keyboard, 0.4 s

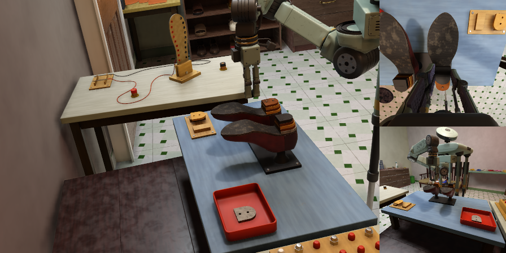R 112 553 1198, -1 100 0, -17 0 99, 34. Base. Camera 757, -7 48 87, 99 13 0

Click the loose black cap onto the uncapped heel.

> d44 f20 w7 x34
